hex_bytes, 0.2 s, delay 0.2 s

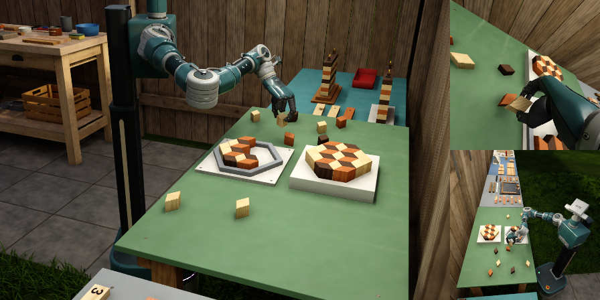R 210 544 1501, 1 100 0, 76 -1 -65, 30, tips 14 24 124, 24 69 125, 6 70 125, -10 41 57, -22 41 52. Base. Camera 650, 1 41 91, 100 -1 0

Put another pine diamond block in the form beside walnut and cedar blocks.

5B883F84F7F38158ABD6B800800800800800800800800800800800800800800800800800800
